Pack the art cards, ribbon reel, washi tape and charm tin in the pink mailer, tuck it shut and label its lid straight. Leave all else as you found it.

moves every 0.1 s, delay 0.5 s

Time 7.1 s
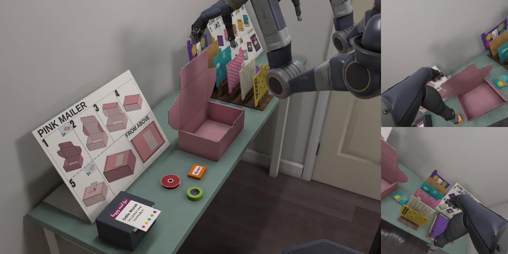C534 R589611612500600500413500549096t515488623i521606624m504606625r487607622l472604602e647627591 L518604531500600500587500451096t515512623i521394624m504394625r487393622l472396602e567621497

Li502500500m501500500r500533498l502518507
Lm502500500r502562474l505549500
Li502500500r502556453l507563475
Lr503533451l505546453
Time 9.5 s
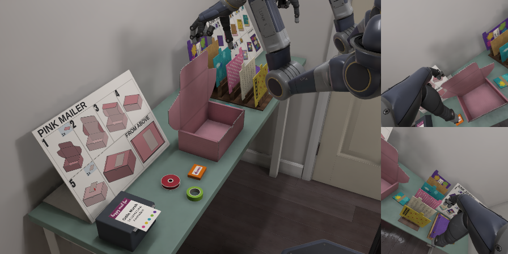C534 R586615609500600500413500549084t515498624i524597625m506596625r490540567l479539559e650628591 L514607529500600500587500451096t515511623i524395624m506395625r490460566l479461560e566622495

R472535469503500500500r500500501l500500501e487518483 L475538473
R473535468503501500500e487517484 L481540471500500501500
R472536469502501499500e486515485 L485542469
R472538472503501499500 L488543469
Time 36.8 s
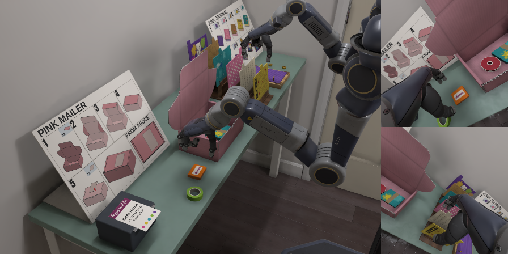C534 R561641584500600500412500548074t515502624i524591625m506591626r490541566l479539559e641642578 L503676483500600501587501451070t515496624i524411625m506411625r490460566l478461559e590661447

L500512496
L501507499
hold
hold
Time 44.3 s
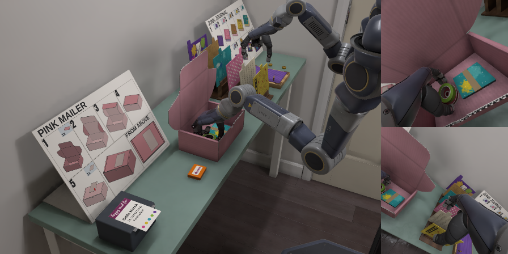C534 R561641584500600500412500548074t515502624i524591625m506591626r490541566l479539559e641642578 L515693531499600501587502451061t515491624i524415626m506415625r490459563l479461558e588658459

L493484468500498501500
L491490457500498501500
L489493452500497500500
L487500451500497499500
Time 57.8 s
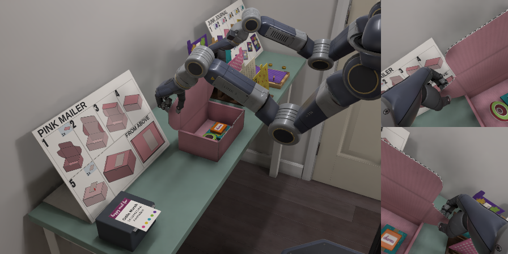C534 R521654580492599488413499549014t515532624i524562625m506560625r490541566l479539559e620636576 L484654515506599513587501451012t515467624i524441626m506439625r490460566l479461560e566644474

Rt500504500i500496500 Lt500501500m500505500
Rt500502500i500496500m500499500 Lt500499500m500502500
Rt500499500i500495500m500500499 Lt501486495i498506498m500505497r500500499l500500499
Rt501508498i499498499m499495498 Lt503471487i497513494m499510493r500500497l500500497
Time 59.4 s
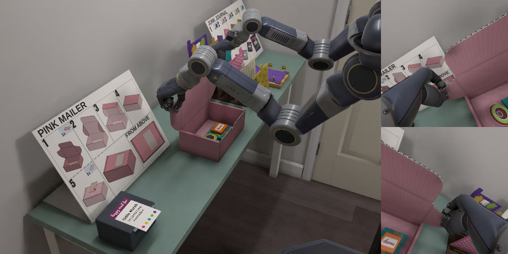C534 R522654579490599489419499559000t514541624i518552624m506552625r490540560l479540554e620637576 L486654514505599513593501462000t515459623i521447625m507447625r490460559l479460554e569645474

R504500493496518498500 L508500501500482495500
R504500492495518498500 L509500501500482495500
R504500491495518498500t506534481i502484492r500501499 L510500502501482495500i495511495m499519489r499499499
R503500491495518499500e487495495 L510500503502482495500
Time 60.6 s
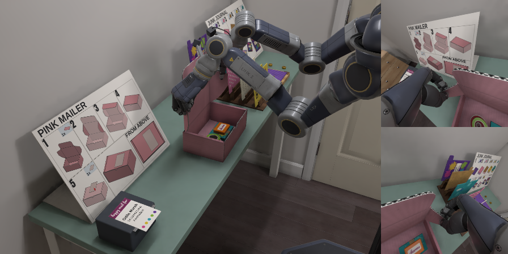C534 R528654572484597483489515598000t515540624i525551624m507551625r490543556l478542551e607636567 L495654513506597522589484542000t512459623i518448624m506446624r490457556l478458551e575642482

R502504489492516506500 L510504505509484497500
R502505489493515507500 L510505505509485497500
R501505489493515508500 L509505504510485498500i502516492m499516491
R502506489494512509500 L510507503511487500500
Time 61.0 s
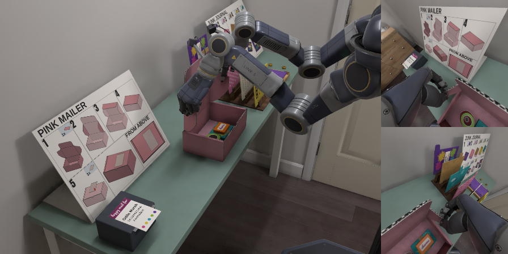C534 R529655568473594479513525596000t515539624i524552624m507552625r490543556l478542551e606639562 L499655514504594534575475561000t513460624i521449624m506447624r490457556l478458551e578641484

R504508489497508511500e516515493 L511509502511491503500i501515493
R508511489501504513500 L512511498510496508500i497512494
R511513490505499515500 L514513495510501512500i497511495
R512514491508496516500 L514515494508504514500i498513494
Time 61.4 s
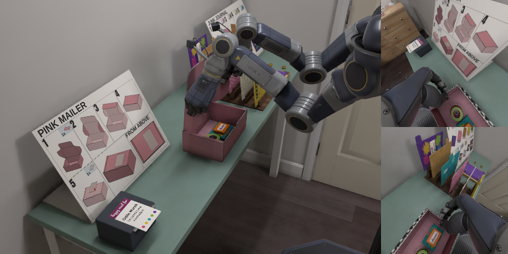C534 R529656564458589480533535588000t515538624i523551624m507553625r490543556l478542551e607642558 L502656516495589546557465574000t512461624i519449624m506447624r490457556l478458551e582642485

R511515492509494514500 L512515493507506515500
R508513493508494511500 L509513494505506512500i496512494
R505509494505495508500 L506509497504505508500i495511495
R502505496502496505500 L503506499503503504500
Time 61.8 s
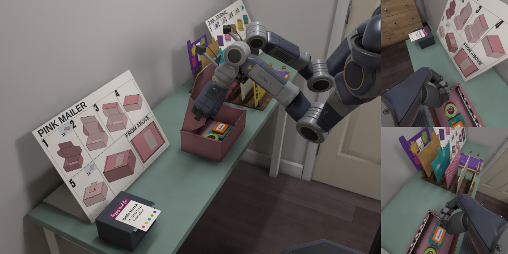C534 R532659562442581488534537586000t515538624i523551624m507553625r490543556l478542551e617650554 L507659515480580556556463574000t515461624i522448624m505446624r490457556l478458551e591650476

L502503500502502501500i497513494
R500501496499497501500
hold
hold
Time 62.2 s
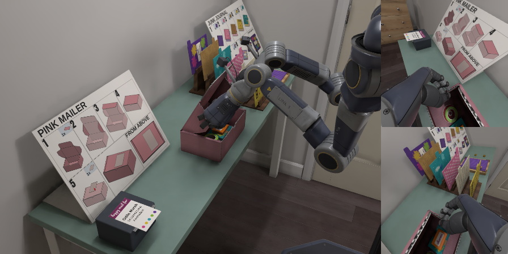C534 R536664560431572495524529592000t514538624i523551624m507553625r490543556l478542551e632658546 L510664512468572562567471568000t516461624i523448624m505446624r490457556l478458551e598659457

Rt502527488i498493498m498485493 Lt503469484i498512495m500514492
Rt500508497i499498499m499495498 Lt502476490i499508497m501511495
Rt500499500i500501500m501501500 Lt501481493i499505499m500509496
R499501497t501498500i500502500m502503500 Lt499485494i499503499
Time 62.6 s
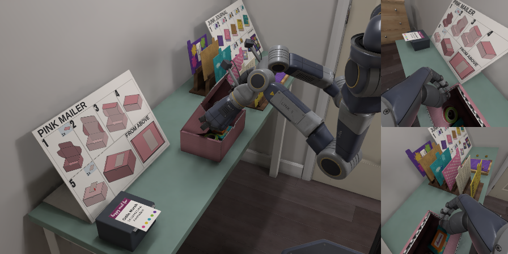C534 R536664560430571496523528593000t514538624i523551624m507553625r490543556l478542551e634658545 L510664512467571562568472568000t516461624i523448624m504446624r490457556l478458551e598659455

Rt500497500i501503500m501504500 L501501501t500488496i499502499m498508496
Rt500496500i501505500m500506500 Lt500490497m498506497
Rt500488500i501514500m500514500r500499502l500499501 Lt500491498i499501500
Ri501518500m499512500r500498506l501498505 Lt500492497m499504498
Ri500517500m500510500r500498505l501499504 Lt500492498m500504499
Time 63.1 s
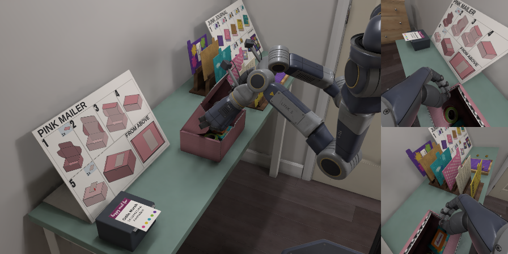C534 R536664560430571495522529593002t514537624i523553624m507553625r490543556l478542551e634658545 L510664512467571563568471568000t516461624i524447625m508446625r490457556l478458551e598659455

Ri499505501m499503500r500498507l501499506 Lt500493498m500503499
Ri499498501 Lr500500501l501500501
Rr500499504l500499504 Lt500494498r500501501
R503497499i500497500r500500502l500500502
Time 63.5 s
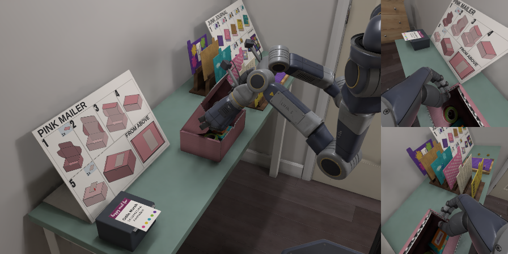C534 R536664559429570493521530593019t514529624i524562624m507564625r490543557l478541551e634658545 L510664512468570563568471567001t515462625i524446625m506446625r490457556l478458551e598659455

R509488496500499500500 Lr500501501l500501501
R515479493501498500500 Li500501500
R518475491503495501500 Lr500500501
R516476489505492501500
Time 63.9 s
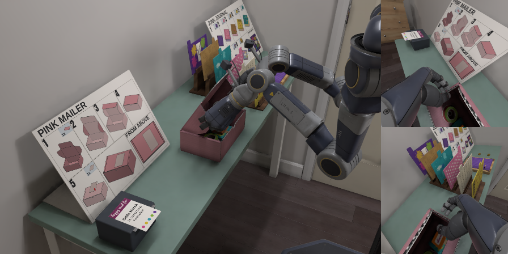C534 R536664559429571493521530593031t514524624i524571625m506569625r490540564l479539558e634658545 L510664512468570563568471567001t515462625i523446625m506446625r490457557l478458551e598659455

R511483488508489501500
R506489489510487502500
R504492489511486502500
R504492489511486502500
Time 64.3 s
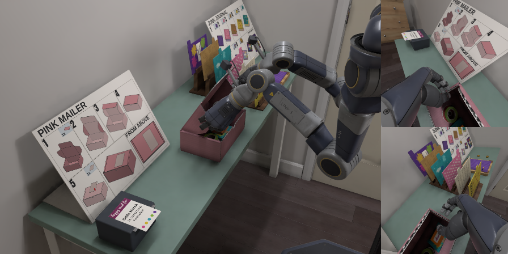C534 R540658557429571492518529594031t514524624i524569625m506569625r490540566l478539559e636659544 L510664512468570563568470567001t515462624i523446625m506446625r490458558l478459552e598659455

R503491488511486502500
R503489488512486502500
R503488487512486502500
R502488488512487502500
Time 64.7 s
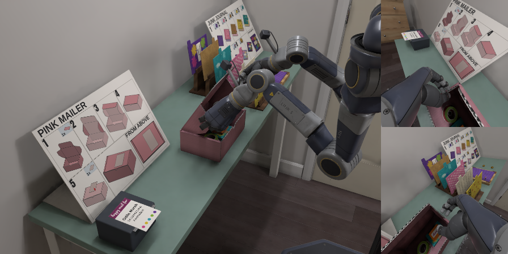C534 R544651552430570489501517599031t514524624i524569625m506569625r490540566l478539559e641661540 L510664512468570563568470567001t515462624i524446626m506446625r490458558l478459553e598659455

R501487488512487502500
R500487488512486502500
R500487488511486502500
R499487488511487502500
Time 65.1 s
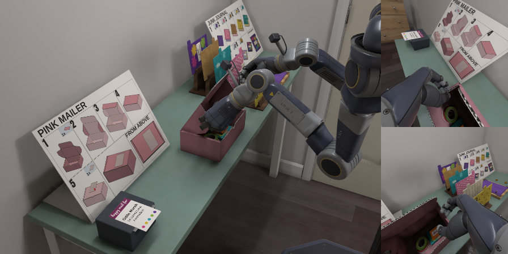C534 R546647547431571486479499598031t514524624i524569625m506569625r490540566l478539559e648661533 L510664512468570563568470567001t515462624i524446626m506446625r490458558l478459553e598659455

R499487488512487502500
R498488488512487502500
R496487489512487503500
R493486490512487503500
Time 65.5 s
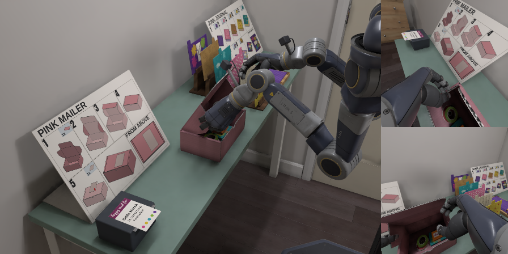C534 R546642542432572485460481589031t514524624i524569625m506569625r490540566l478539559e651662530 L510664512468570563568470567002t515462624i524446626m506446625r490458558l478459553e598659455

R491485491512487502500
R488486491513487502500e484498524
R485486492513487502500e481497528
R483489495511488502500e481495526
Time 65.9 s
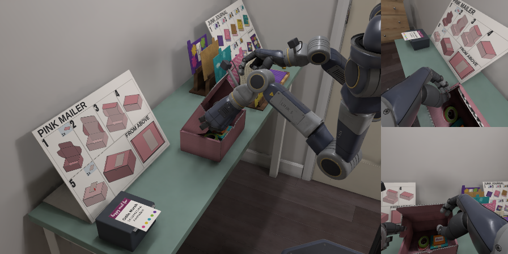C534 R544636537434573485444464575031t514524624i524569625m506569625r490540566l478539559e652662529 L510664512468570563568470567002t515462624i524446626m506446625r490458558l478459553e598659455

R481500498508490502500e489497516
R481512503506494502500e499499506
R485516504
R490515504 Li500502499m500502499l501500501
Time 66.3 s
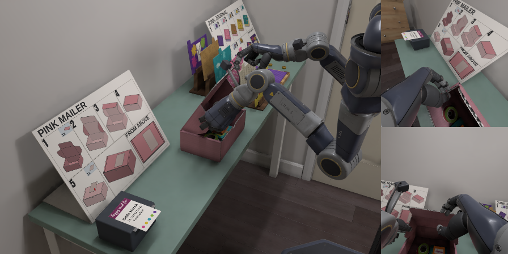C534 R539630533434574487432450554031t514524624i524569625m506569625r490540566l478539559e645661538 L510664512468570563568470567002t515462624i524446626m506446625r490458558l478459553e598659455

R495512503
R497507501
R499503500
hold
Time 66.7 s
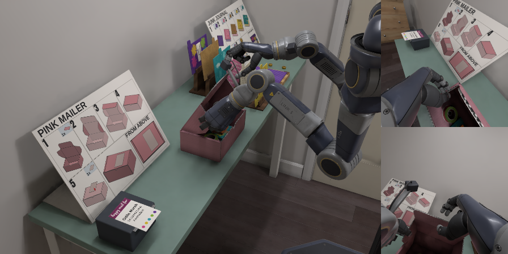C534 R531632533434574487428443539031t514524624i524569625m506569625r490540566l478539559e643660543 L510664512468570563568470567002t515462624i524446626m506446625r490458558l478459553e598659455

hold
Rt501501500
Rt501505500i500496500m500496500
hold
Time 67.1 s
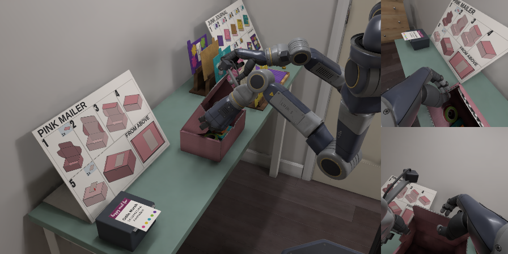C534 R528636534434574487428443539031t514524624i524569625m506569625r490540566l478539559e644660541 L510664512468570563568470567001t515462624i524446625m506445625r490458558l479459553e598659455

Rt500505500i500495500m500496500
Rt500504500i500495500m500496500
Rt500504500i500495500m500496500
Rt500504500i500495500m500496500
Rt500504500i500495500m500496500
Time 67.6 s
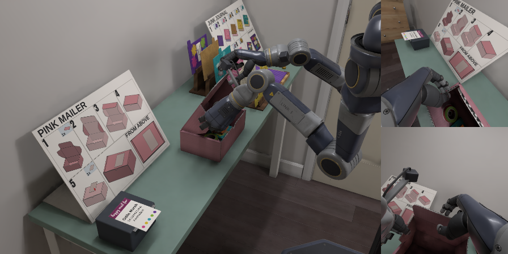C534 R528636534434574487428443539024t515527624i524566625m506567625r490540566l478539559e644660541 L510664512468570563568470567001t515462624i524446625m506445625r490458558l479459553e598659455

Rt500504500i500495500m500496500
Rt500504500i499500500m500496500
Rt499504500i500501500m500496500
Rt499504500m500496500
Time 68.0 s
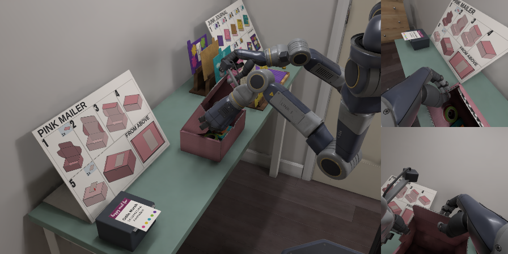C534 R528636534434574487428443539015t515532624i524561625m506562625r490540566l478539559e644660541 L510664512468570563568470567001t515462624i524446625m506445625r490458558l479459553e598659455

Rt500504500i500501500m500501500
Rt500505500m500501500
Rt500503500i500499500m500499500
Rt500504498i500496499m500496499
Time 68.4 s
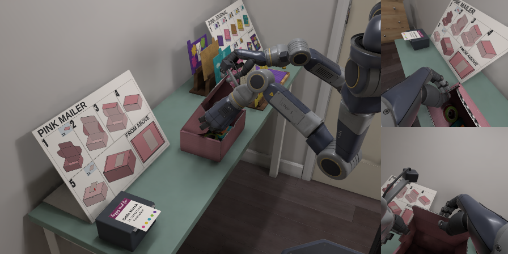C534 R528636534434574487428443539007t515536624i523559626m506558625r490540566l478539559e644660541 L510664512468571563568470567001t515462624i524446625m506445625r490458558l479459553e598659455

Rt501510496i499493498m500492497r500501498l501500498
Rt502516493i498491497m499490496r500500497
Rt502515494l501500497
Rr500500497
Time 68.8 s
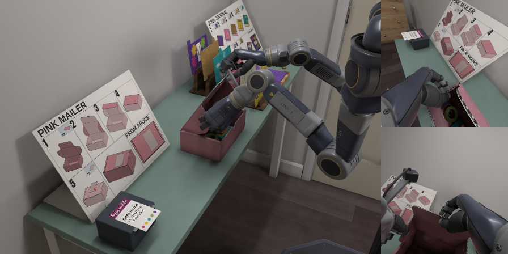C534 R528636534434574487428443539003t515541625i524560626m506558625r490540566l478539559e644660541 L510664512468571563568470567002t515462624i524446625m506445625r490458558l479459553e598659455

Rr500500497l500500498
Rl500500498
Rr500500497l500500498
Lt501495499i499503499m500502500
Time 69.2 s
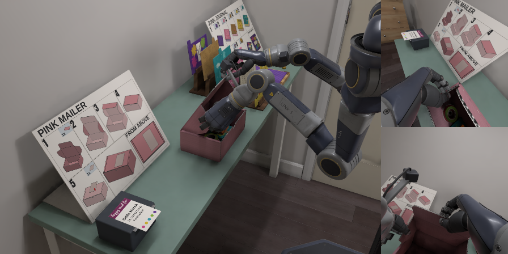C534 R528636534434574487428443539000t515542624i523556625m506555625r490540563l479539557e644660541 L510664512469571563568470567001t515462624i524446625m506445625r490458558l479459553e598659455

Rr500501497l500501498 Lt501498500i499501500m500501500
Lt500501500i500499500m500499500
Lt500501500i500498500m500498500
Rt501514494r500501498l500501498 Lt500502500i501497500m500497500
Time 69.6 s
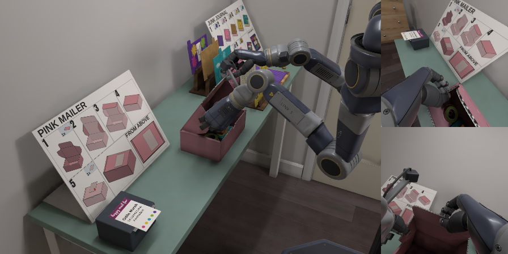C534 R528636534434574487428443539000t515542624i523556625m506555625r490540560l479540554e644660541 L510664512469571563568470567001t515462624i524446625m506445625r490458558l479459553e598659455

Lt500504500i500496500m500496500
Lt500509500i500490500m500491500r500500502l500500502
Rr499502499 Lt500511500i500488500m500489500r500500503l500501504
Li500490500m500491500r500499504
Lm500495500r500500502l500502503
Lr500500502l500501503
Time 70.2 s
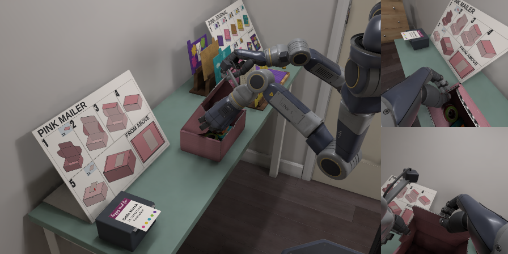C534 R528636534434574487428443539000t515543623i523556625m506555625r490541557l478541552e644660541 L510665513469571563568470567006t515464625i524444625m506443625r490458558l479459553e598659455

Ll500500502
Lr500500502
L507493497r500501501
L515483494500499500500r500501501
